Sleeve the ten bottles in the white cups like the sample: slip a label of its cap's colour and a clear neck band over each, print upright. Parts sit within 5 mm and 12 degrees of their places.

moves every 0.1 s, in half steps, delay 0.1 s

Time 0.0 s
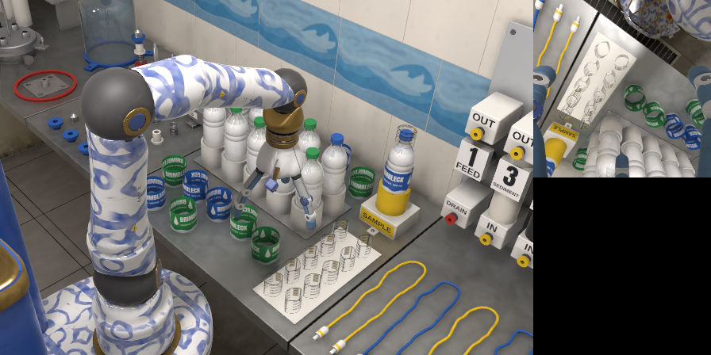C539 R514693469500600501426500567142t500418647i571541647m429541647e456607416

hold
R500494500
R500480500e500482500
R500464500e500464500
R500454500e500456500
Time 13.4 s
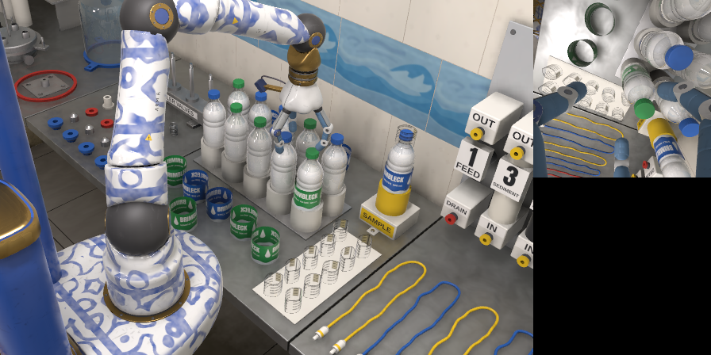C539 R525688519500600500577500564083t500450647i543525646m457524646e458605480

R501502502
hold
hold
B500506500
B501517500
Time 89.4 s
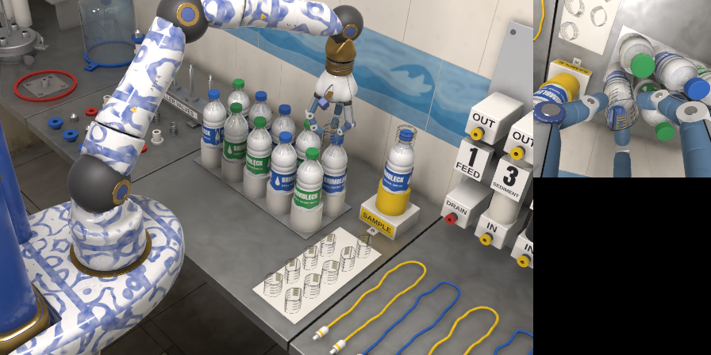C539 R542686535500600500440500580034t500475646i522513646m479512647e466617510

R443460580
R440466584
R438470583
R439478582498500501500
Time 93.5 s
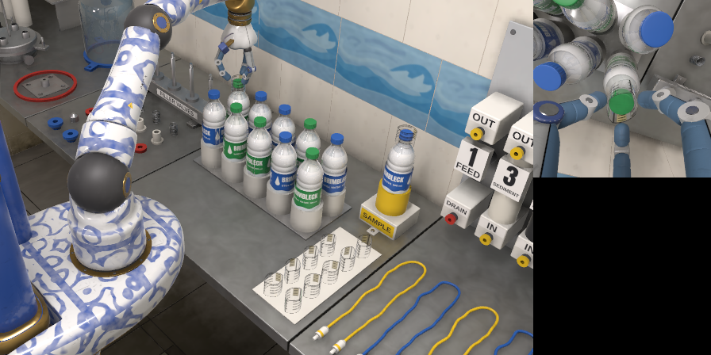C539 R490694601500600500440500580040t500472647i525514647m476513647e447635534

R515488447e467448472
R519498424500498500500t500498500
R523504406
R526506396498496501500
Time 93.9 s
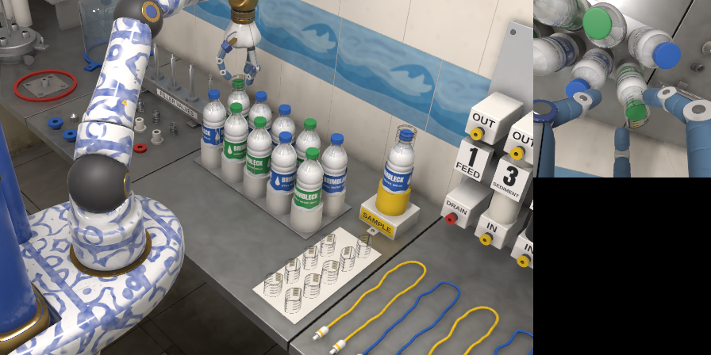C539 R494691588500600501439499579051t500466647i529517647m471517647e441622525

R526506396
R527508397497496499500e485450447
R525510398
R525510398497496499500
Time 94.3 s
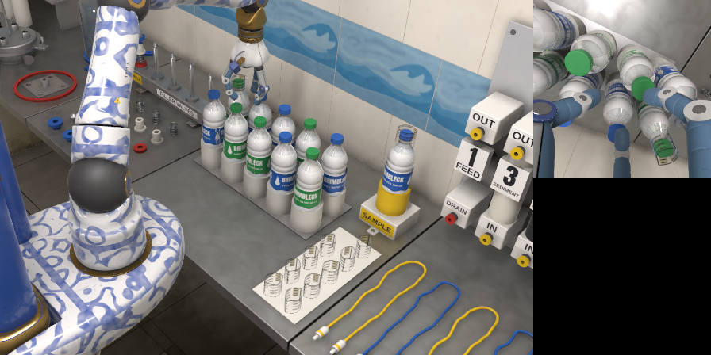C539 R499692565500600501437499578052t500466647i529517647m471517647e439611514

R528512399
R528514399498496501500
R526516400e503472451
R525528405499496498500e504480460
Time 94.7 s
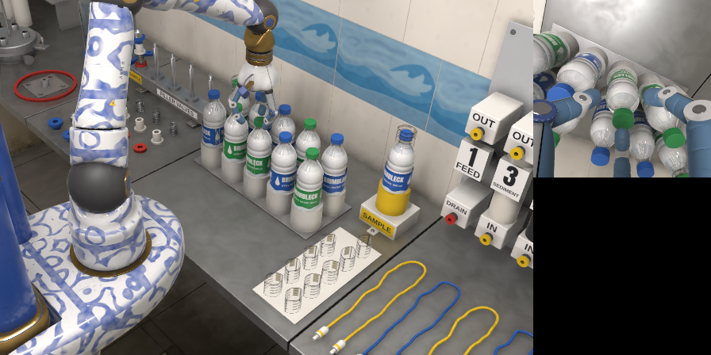C539 R504695542499600501435499576052t500466647i529517647m471517647e441604502

R524542408e510484468
R524550413498496501500e517490477
R525554414498496501500e521496484
R524554413e525498487
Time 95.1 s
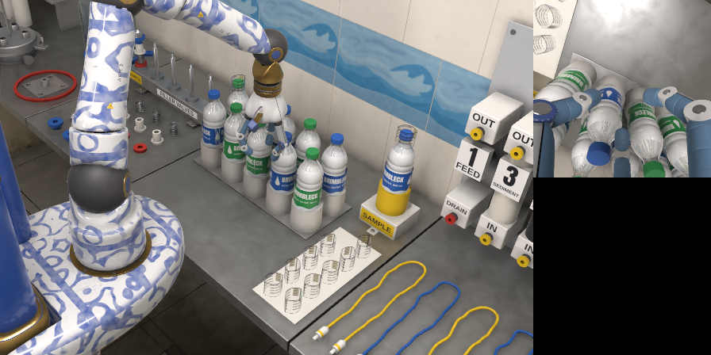C539 R509704522500600501433499574052t500466647i529517647m471517647e445602498

R523552411497498499500e528500489
R526552412499496498500e534504491
R526550412500496500500
R526548412500496500500
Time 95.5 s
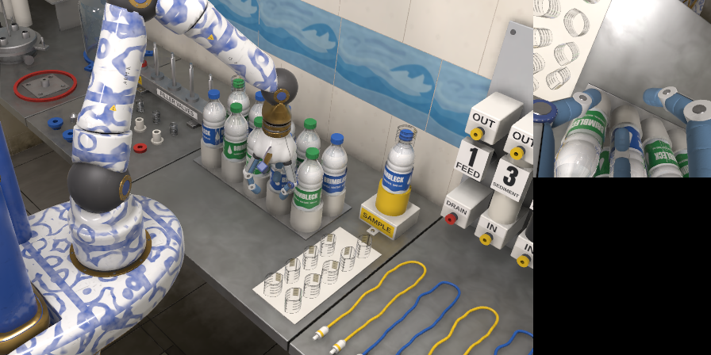C539 R514716502500600501431500572052t500466647i529517647m471517647e453603496

R526550412
R525552410497498499500
R525550410499496498500
R523550411500496500500e565516461
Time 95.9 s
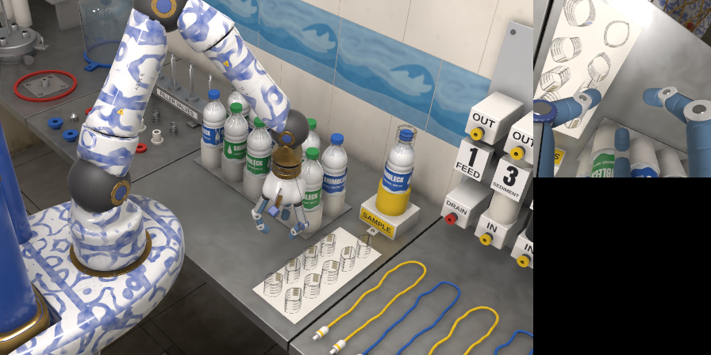C539 R520727482500600500429500571052t500466647i529517647m471517647e467607493

R522550414e566514445
R522546423e558514435
R520540435e546512437
R514534454e534510448
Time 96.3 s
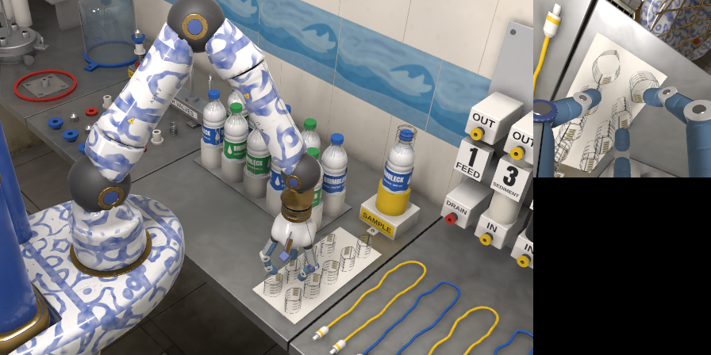C539 R524737463499600500428499570052t500466647i529517647m471517647e480611480

R508526473e522506461
R505514488e509502479
Re501498493
hold
